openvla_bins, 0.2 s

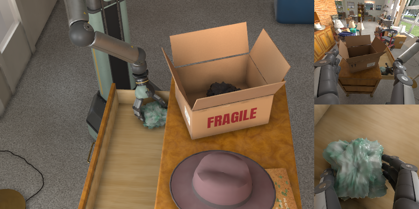R -34 43 2020, 21 93 29, -90 30 -30, 115, tips 0 -90 137, 23 44 147, 0 43 147, -23 47 147. L 251 -576 1827, -10 89 -46, -99 -4 14, 126, tips 0 76 145, 23 -74 147, 0 -74 147, -23 -74 147. Camera 2174, -6 -70 -71

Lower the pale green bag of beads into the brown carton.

128 128 128 128 128 128 197 128 128 128 128 135 128 128 125 128 128 128 128 128 128 128 128 128 128 255 128 128 128 128 128 128 128 128 128 128 128 128
